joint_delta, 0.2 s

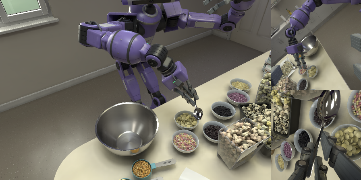R joints 130 86 -99 90 -55 49 58, 716 -215 177, 40 49 -78, -46 -63 -63, 9. L joints 88 66 3 100 -49 89 -48, 493 113 437, -4 -92 -38, -89 21 -41, 128. Torso joints 398. Camera 1134 -733 721, -68 39 -62, 54 84 -6

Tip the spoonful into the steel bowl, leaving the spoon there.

R492479505451545522541491
